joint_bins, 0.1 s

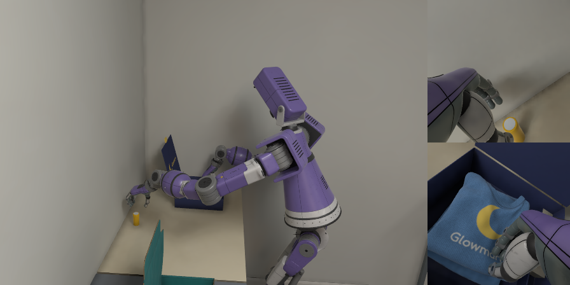R joints 48 26 -28 85 38 -82 3, 509 -180 57, -30 -5 -95, 89 35 -30, 13, tips 15 33 125, 21 61 126, 4 61 126, -12 61 122. L joints 73 38 -59 63 40 -45 47, 678 282 123, 17 -14 -98, -96 -26 -13, 49, tips 15 -15 124, 21 -79 125, 4 -80 125, -13 -80 122. Torso joints 496. Base. Camera -333 1593 1008, 41 -85 -32, -90 -44 4

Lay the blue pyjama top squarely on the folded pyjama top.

127 128 128 129 128 128 128 36 128 128 128 128 128 128 128 128 128 128 128 128 129 126 128 124 128 128 127 128 128 128 128 128 128 128 128 128 128 128 128 128 128 128 128 128
